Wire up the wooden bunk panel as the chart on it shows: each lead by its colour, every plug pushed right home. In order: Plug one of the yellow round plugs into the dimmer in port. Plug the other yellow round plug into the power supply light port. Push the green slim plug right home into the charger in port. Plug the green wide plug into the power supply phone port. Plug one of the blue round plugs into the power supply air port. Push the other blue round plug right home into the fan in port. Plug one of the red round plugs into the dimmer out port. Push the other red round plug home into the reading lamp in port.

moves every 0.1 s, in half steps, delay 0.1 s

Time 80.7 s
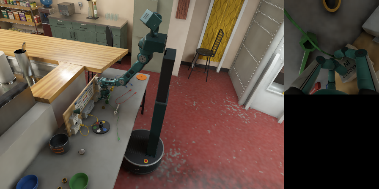C538 R416809619465593507408464517023t500529606i514508637m487507637e477725594

R489496502
R486496503
R485496505
R482496505
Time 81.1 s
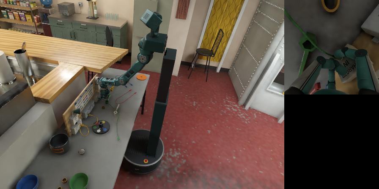C538 R416809618465593506408464518023t500529606i514508637m488507636e476724594

hold
hold
hold
hold
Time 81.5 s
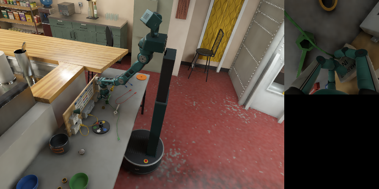C538 R415809618464593506408464518023t500529606i515508638m488507636e475723595

R490496508
R486496510
R485496512
R485498509
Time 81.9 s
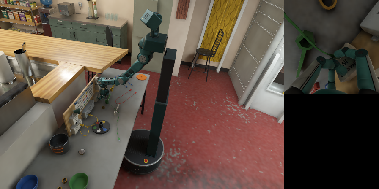C538 R414809619464593506408464518023t500529606i515509638m488507636e475723595

R486500507
R488502507
R489498505
R491496506
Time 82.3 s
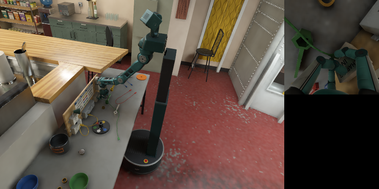C538 R413809620464593506408464517023t500529606i515509638m488507636e473722596

hold
R495498504
hold
R498500503
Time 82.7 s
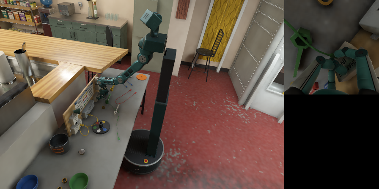C538 R413809620464593506409464517023t500529606i515509638m488507636e473721596

hold
hold
hold
hold
hold
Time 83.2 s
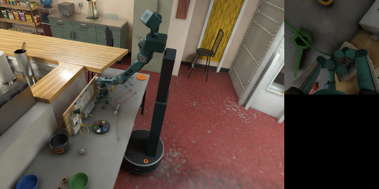C538 R413809620464593506409463517023t500529606i515508638m488507636e473722596

hold
hold
hold
hold
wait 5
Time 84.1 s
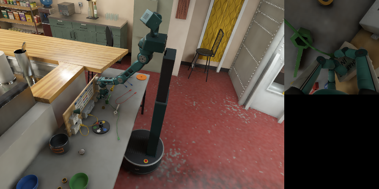C538 R413809620464593506409463518023t500529606i515508638m488507636e473722596

hold
hold
hold
hold
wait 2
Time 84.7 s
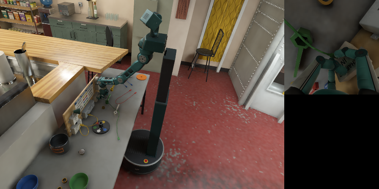C538 R413809620464593506409463518023t500529606i515508638m489507636e473722596

Rt500500498
Rt500500497
hold
hold
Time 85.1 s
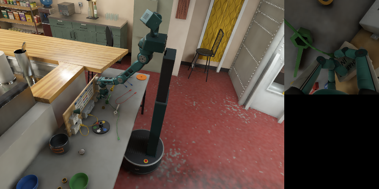C538 R413809620464593506409463518023t500529605i515508638m489507636e473722596

hold
hold
hold
R499500502
R500500500
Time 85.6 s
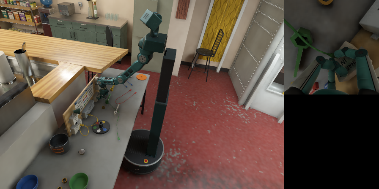C538 R413809620464593506409463518023t500529603i515508638m489507636e473722596

R504500498
R507500497
R507500497
R505500496
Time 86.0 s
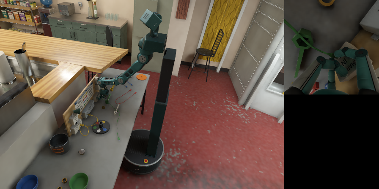C538 R414809620464593506409463518023t500529603i515509638m489507636e474723595

hold
hold
hold
hold
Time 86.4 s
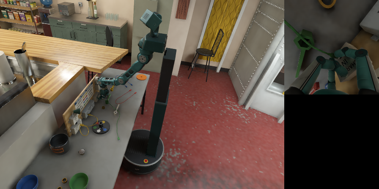C538 R414809619464593506409463518023t500529603i515509638m489506636e475723595

hold
hold
hold
R500500500499500497500
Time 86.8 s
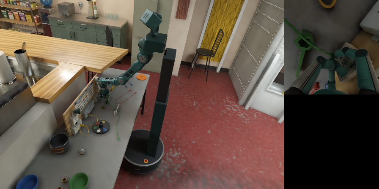C538 R414809619464593506409463518023t500529603i515509638m489506635e475723595

R499500502498500496500
R498500503496500495500
R498500503496500495500
hold
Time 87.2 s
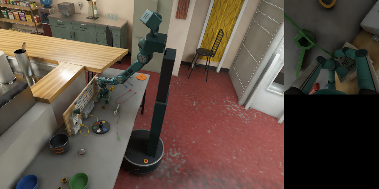C538 R414809619466594504408466518022t500529603i515509639m490506634e473721596

R500498500
hold
hold
hold
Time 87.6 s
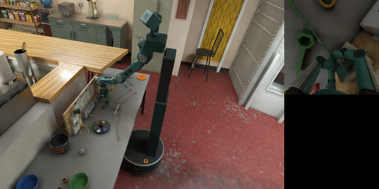C538 R414809620467594504407467518013t500529603i512507638m498501626e471720597

hold
hold
R504498498
R509494494
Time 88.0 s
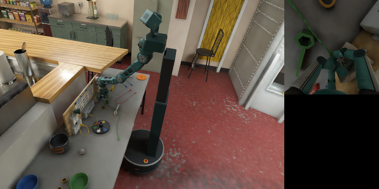C538 R414809620467594504407467518013t500529602i512507638m498501626e471720597

R515486488
R519476482
R525466473500498500500
R525460466499496502500
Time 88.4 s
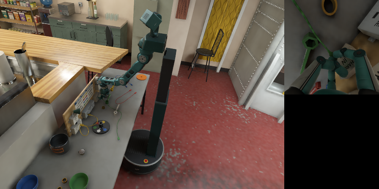C538 R417805617467594504407467518013t500529603i512507638m498501626e477725594

R514460457501494506500
R504466447504492512500
R500478435504492512500
R499488425502490511500
